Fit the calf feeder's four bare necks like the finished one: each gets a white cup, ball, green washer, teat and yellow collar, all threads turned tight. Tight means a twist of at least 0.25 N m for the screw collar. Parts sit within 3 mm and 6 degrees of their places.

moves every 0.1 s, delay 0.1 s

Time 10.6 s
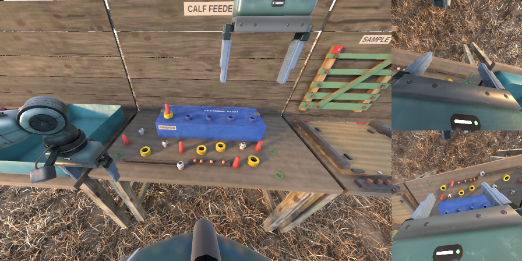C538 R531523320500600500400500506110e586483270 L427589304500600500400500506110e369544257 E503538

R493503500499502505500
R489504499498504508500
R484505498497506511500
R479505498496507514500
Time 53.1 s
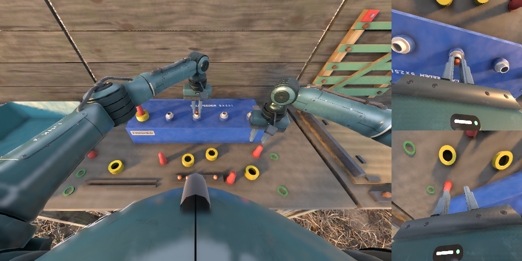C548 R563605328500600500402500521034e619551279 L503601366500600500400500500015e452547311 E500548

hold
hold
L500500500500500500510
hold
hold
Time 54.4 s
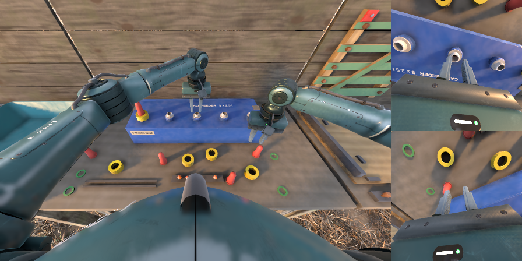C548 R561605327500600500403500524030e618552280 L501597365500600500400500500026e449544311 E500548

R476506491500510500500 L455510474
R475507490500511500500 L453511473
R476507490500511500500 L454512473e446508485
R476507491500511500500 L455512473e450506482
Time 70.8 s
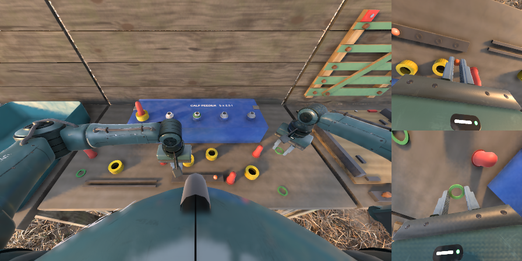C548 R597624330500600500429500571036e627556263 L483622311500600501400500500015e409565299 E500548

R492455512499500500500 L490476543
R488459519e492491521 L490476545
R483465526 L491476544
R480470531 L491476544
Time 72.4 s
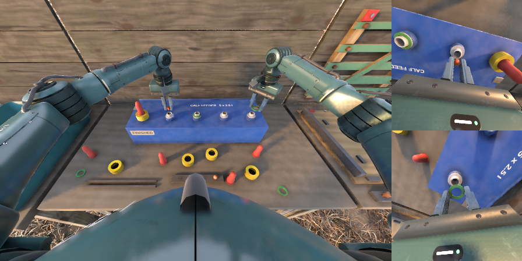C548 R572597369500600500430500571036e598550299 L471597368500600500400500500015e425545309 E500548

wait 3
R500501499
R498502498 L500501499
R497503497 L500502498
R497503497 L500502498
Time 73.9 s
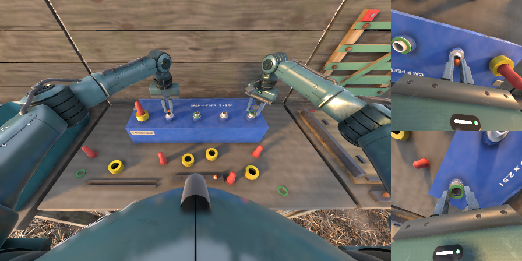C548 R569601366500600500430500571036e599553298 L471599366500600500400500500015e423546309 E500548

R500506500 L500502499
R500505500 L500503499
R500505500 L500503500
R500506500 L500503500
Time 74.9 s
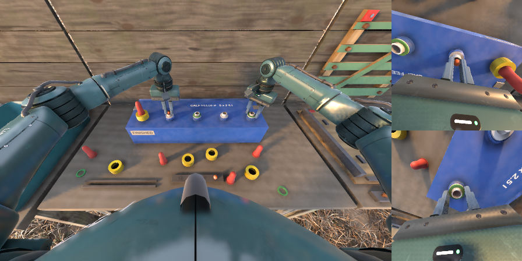C548 R569604366500600500429500571036e599554298 L471601366500600500400500500015e423548308 E500548

hold
R500500500500500500510 L500500500500500500510
L500500500500500500509
hold
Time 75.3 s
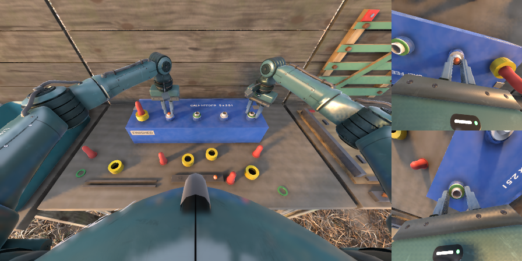C548 R569604366500600500429500571042e599554297 L471601366500600500400500500023e423548308 E500548

hold
hold
hold
R500493500 L499488500
R499486498500500500484 L496476498500500500527
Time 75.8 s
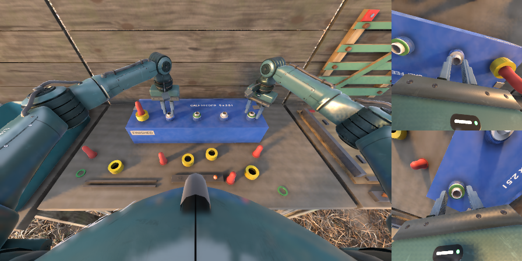C548 R569604366500600500429500571046e599554297 L471601366500600500400500500024e423548308 E500548

R495481491500499500500 L484472490
R490482485500498500500 L470478481
R484491478500495500500 L460493476
R480502473500492500500 L456509474
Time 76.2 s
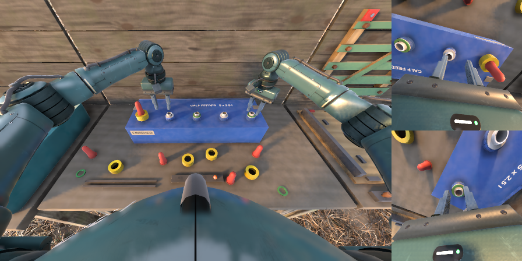C548 R567597362500600500428500570030e601552297 L464591362499600500400499500047e414544306 E500548

R477509469499491500500 L454517473e455507472
R475510466499492500500 L454518473e458506469
R475510464500492500500 L454518473e461504467
R475511464500492500500 L455518473
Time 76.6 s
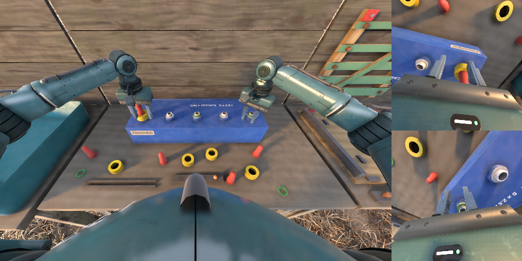C548 R557600350500600500421500561030e604556293 L444596350500600501400500500051e395547294 E500548

R475511465499492500500 L455518473
R474510465499491500500 L454517474
R474510465499491500500e498506499 L454517473
R475510465500492500500 L455517473499500500500
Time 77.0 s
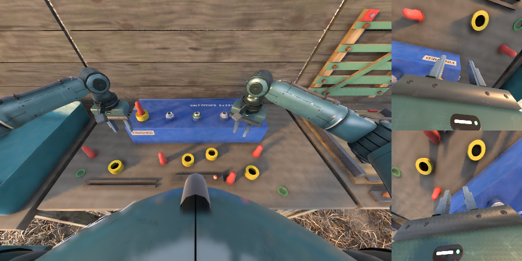C548 R546604334500600500413500550030e605560291 L424603339499600501400499500051e380548278 E500548

R475510465500492500500 L455518473
R475511465500492500500 L454518473
R475511466499491500500 L454517473
R476512467499491500500 L455517473
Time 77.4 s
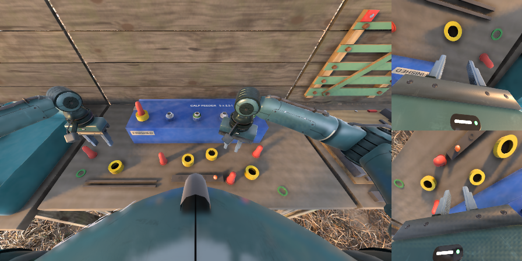C548 R535608319500600500408500539030e603564291 L404611327499600500400499500051e371547261 E500548

R478516470500492500500 L455517473
R481522474500493500500 L455519474
R486529481 L460525477500500499500
R491533488 L467531480
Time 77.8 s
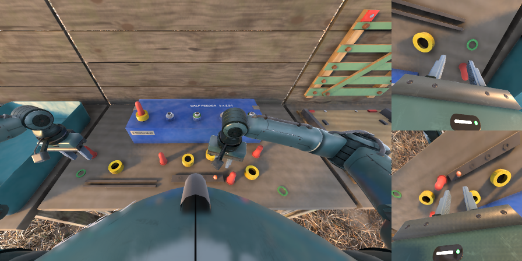C548 R525615306500600500404500527030e598570292 L384619316499600500400499500051e367543246 E500548

R496529494e498510496 L479530488
R498520498 L492525495
R500509501 L499514500
R500503500
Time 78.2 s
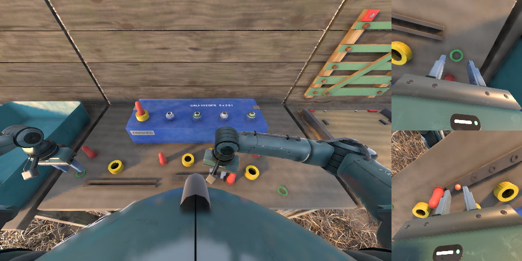C548 R522627303500600500404500527030e596575291 L375631310500600500400500500051e366543243 E500548

L500500500
R500500500500499500500
hold
hold
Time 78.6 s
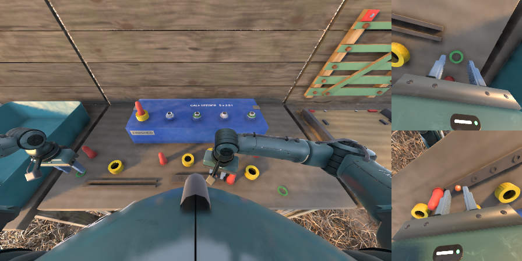C548 R522628303500600500403500526030e596575290 L375632310500600500400500500051e366543243 E500548

hold
R500509503 L500509501
R499519504 L499519502
R499521503 L499520502
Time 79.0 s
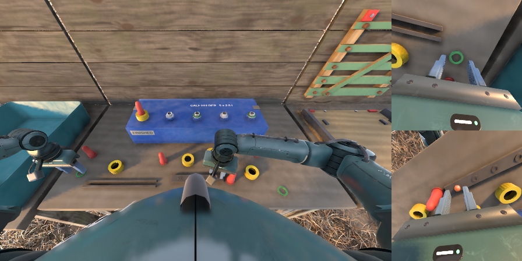C548 R522631304500600500403500526030e596575290 L375635310500600500400500500051e366544244 E500548

R500516501 L500515501
R500508500 L500508500
hold
hold
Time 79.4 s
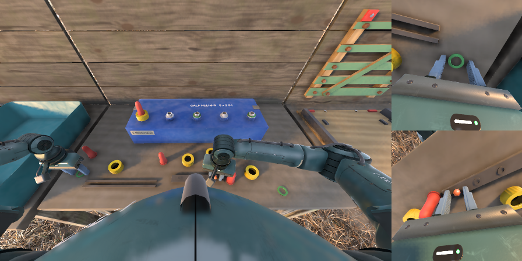C548 R522636304500600500403500526030e595578289 L374639311500600500400500500050e367546246 E500548

R500500500500500500481 L500503499500500501476
hold
hold
hold
hold
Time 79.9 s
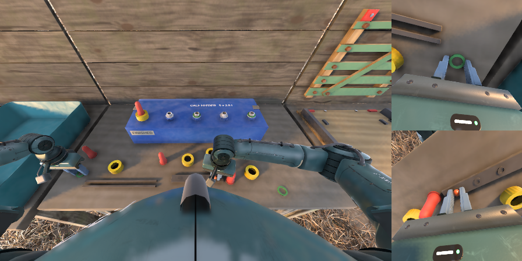C548 R522636304500600500403500526015e595578289 L375639311500600500400500500036e367546246 E500548

hold
hold
hold
R500495500 L499491500
R500489501 L500477501
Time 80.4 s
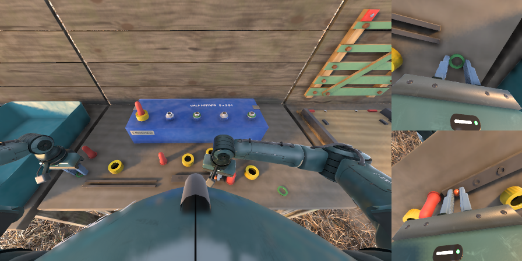C548 R522636304500600500403500526015e595578289 L375639311500600500400500500035e367546246 E500548

R500482503 L507461504
R502477505 L514453508
R503475512 L523454514
R504477519 L531460520
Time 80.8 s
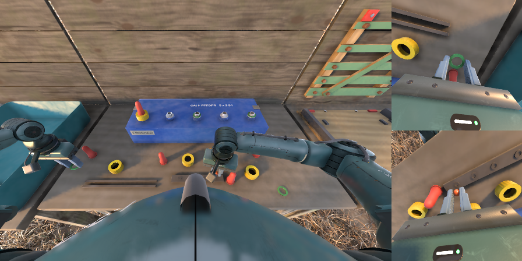C548 R523628306500600500403500526015e596575290 L379622313499600501400499500035e366542243 E500548

R505481524 L537467524
R506483527 L541472526e506504531
R506484528 L542475527
R506485528 L542476527
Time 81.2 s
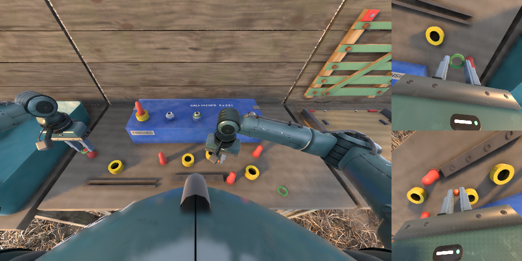C548 R525619316500600499403500526015e596570293 L395608323499600500400499500035e368544252 E500548

R506485528 L543477527
R505484528e498486508 L543476527
R505484529 L542476527
R506485528 L542476527
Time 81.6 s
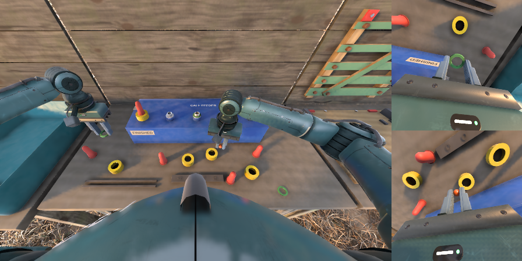C548 R528612328500600499403500526015e595565296 L414598335500600500400500500035e374546269 E500548

R506485528 L542476527e526494539
R506485528 L542476527
R506484528 L543476527
R506484528 L543477527
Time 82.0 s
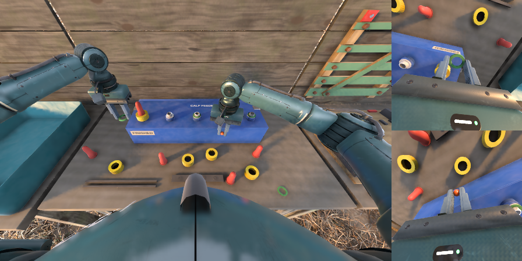C548 R531606341500600499403501526015e592560300 L432588347500600500400500500035e386544286 E500548

R506484528501500500500 L542476527
R506485528 L542477527
R506485528 L543480527
R506485528 L544487527
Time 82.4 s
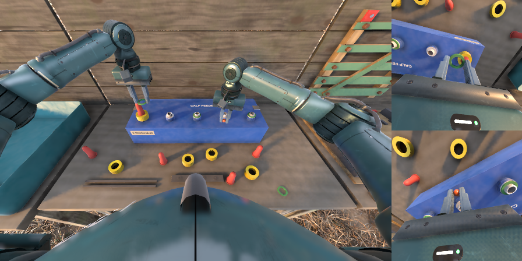C548 R533600353500600499403500526015e588555303 L451578358500600499400500500035e403540300 E500548

R506484528 L542503527
R506486527 L537521524e541502515
R505495523 L526538517501500500500e527510508
R503505518e489496504 L514547510
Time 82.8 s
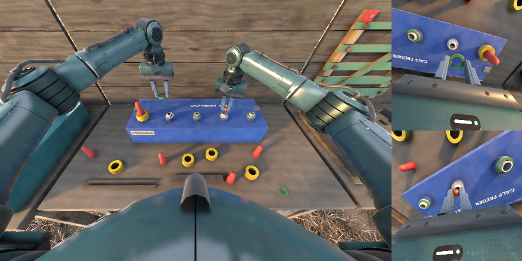C548 R536593365500600499403500526015e582550306 L468581369500600499400500500035e423538309 E500548

R502510510 L505542505
R500508504 L501529502
R500506500 L500516500
hold
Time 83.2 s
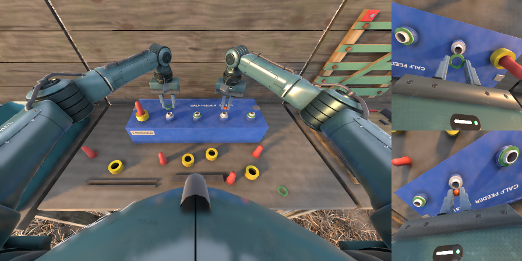C548 R537597368500600500403501526015e579549307 L471597370500600500400500500035e427544310 E500548

hold
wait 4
L500501499
R500501499 L500502497
R500502498 L500502496
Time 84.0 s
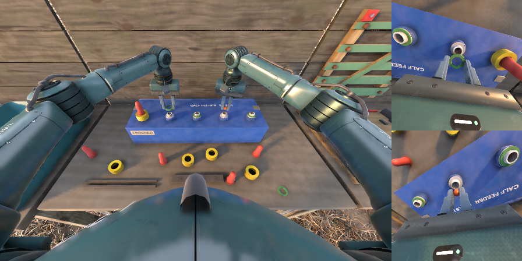C548 R537597368500600500403501526015e579550307 L471597370500600500400500500035e427545310 E500548

R500503498 L500502495
R500502498 L500503495
R500502498 L500503496
R500502498 L500503496
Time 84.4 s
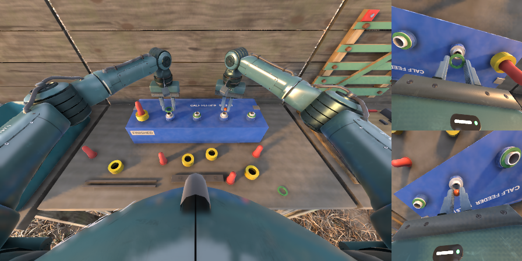C548 R537598367500600500403501526015e580550307 L471598368500600500400500500035e425546309 E500548

R500502498 L501503495
R500502498 L501503495
L500503496
R500502499 L500504498
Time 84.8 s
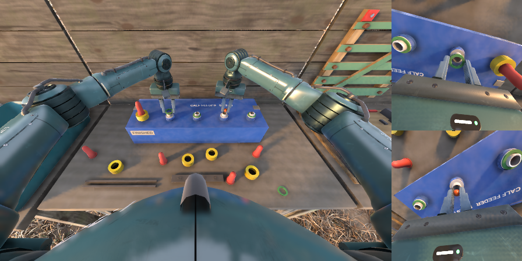C548 R537599367500600500403501526015e580551307 L471600366500600500400500500035e423547309 E500548

R500502499 L500504499
R500502499 L500505500
R500502499 L500505500
R500503499 L500505500
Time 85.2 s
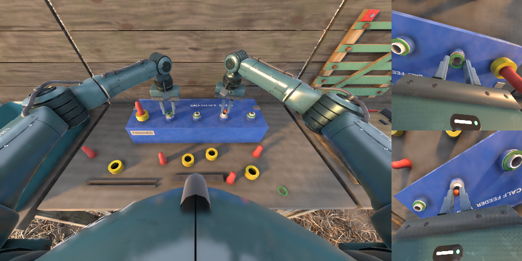C548 R537600366500600500403500526015e581552307 L471601366500600500400500500035e423548308 E500548

R500503500 L500505500
R500503500 L500505500
R500503500 L500505500
L500504500
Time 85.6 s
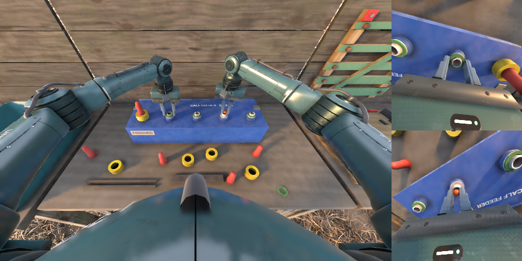C548 R537601366500600500403500526015e581552306 L471603366500600500400500500035e423549308 E500548

hold
L500502500
hold
hold
L500500500
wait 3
R500500500500500501510 L500500500500500500511
hold
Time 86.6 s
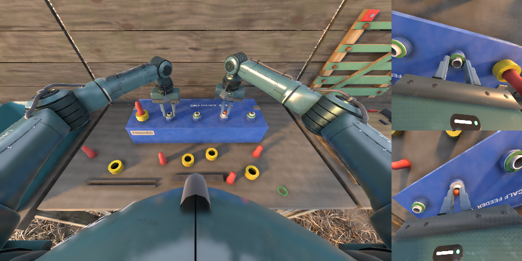C548 R537601366500600500403501526015e581552306 L471604366500600500400500500035e423549308 E500548

hold
hold
hold
hold
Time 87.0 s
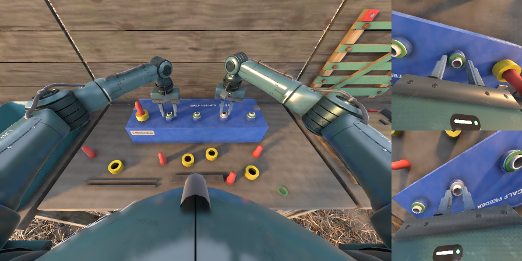C548 R537601366500600500403500526025e581553306 L471604366500600500400500500046e423549308 E500548

R500492499 L500489500
R502486497500500499526 L499477500
R510489487 L495463498
R517498476500499500500 L489456495
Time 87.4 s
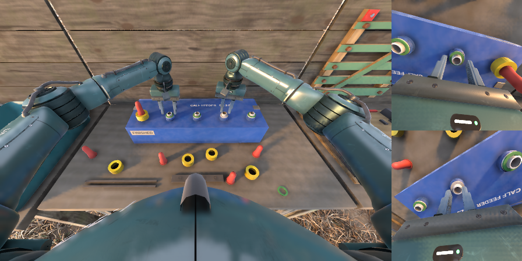C548 R537598365500600500403500526027e582551306 L471599366500600500400500500046e423547308 E500548

R522506469 L479456492
R523510466500498500500 L469462488500500500503
R523512466499498500500 L459476485e464487486
R523512467499498500500 L453489483e459493480
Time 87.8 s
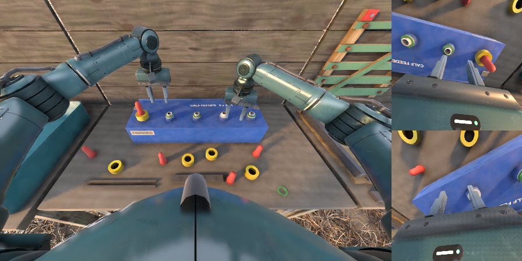C548 R545599353500600500403500524051e596555299 L462581363500600500400500500049e414540306 E500548

R523513467e517505487 L450499482e460502477
R523513466499499500500e531502473 L450506482e462506475
R524513466500498501500 L451510483
R524512466 L451510482
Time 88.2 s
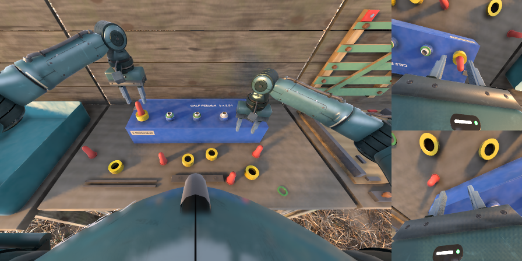C548 R555605339501600500402501522051e609557288 L441580355500600501400500500049e397539296 E500548

R524512467500499500500 L451510482
R523512467499498500500 L451510483
R523513467 L451511483499500500500
R523512467500499500500 L451510483
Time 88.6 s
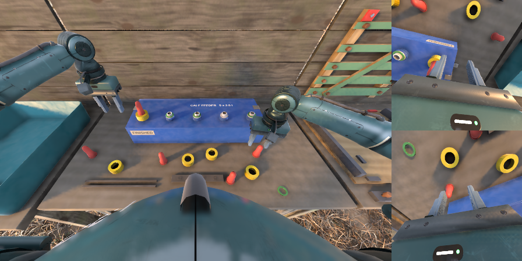C548 R566610324500600500402500519051e621557274 L420584348500600501400500500049e383542283 E500548

R524512467500499500500 L451511482
R524512467499498500500 L451511482
R523513467 L452515483
R523513467500499500500 L455520484e488498474
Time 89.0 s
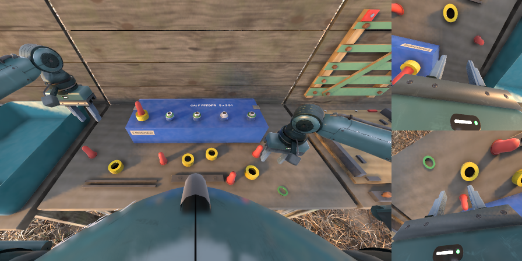C548 R576615309500600500401500517051e630553258 L398588340500600500400500501049e374543270 E500548

R523514467500498500500 L461529486
R522516469 L467536488
R517522476500499500500 L476544492
R512528483 L485546496
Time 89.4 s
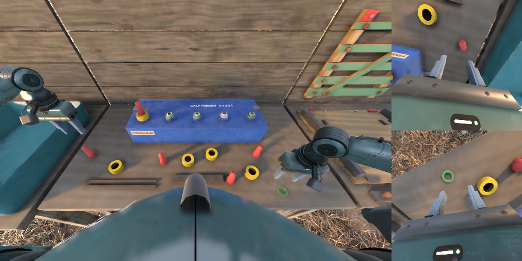C548 R586621295500600500401500515051e635545243 L381600334500600500400500500049e370544260 E500548

R507525492 L494538498
R503517498 L499527500
R500509500 L500514500
L500504500
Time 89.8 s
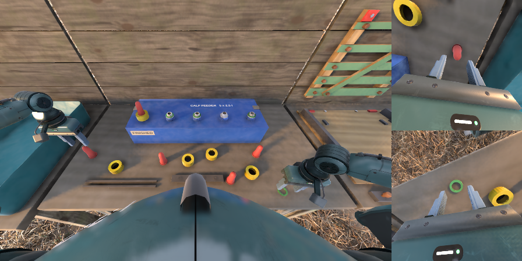C548 R589631290500600500401500514051e635544241 L377617333500600500400500500049e370547259 E500548

hold
hold
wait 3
R500503500 L498507501
R501507500 L497516502
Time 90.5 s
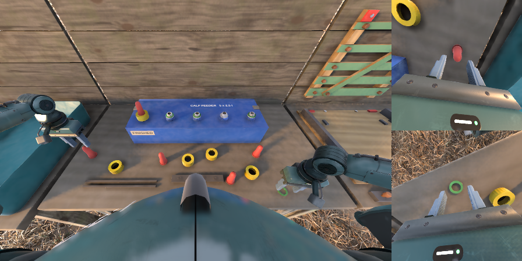C548 R589632290500600500401500514051e635545241 L377618333500600500400500500049e371548260 E500548

R501511501 L498527502
R501513501 L499534502
R501512500 L500534500
R501509500 L500528500
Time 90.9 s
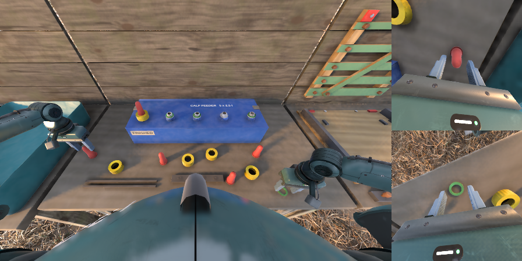C548 R589636291500600500401500514051e634547242 L376628334500600500400500500049e372551262 E500548

R500507500 L500520500e503504506
R500506500 L500513500
L500506500
hold
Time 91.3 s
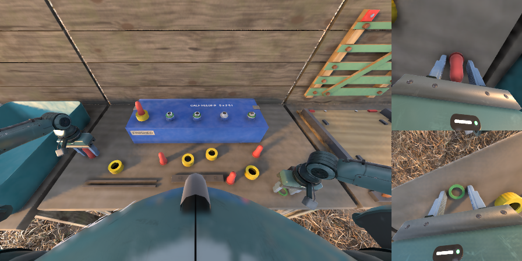C548 R589639291500600500401500514051e634548243 L376638334500600500400500500049e374554264 E500548

hold
R500502500500500501477 L500499501500500500476
hold
hold
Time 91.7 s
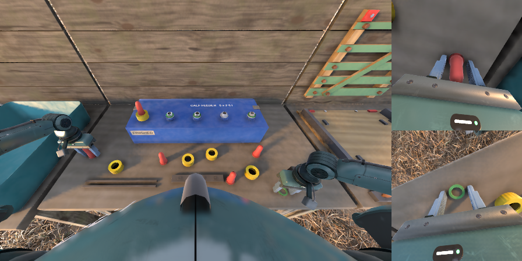C548 R590639291501600500401501514050e634548243 L376638334500600500400500500044e374554264 E500548

hold
L500500500
hold
hold
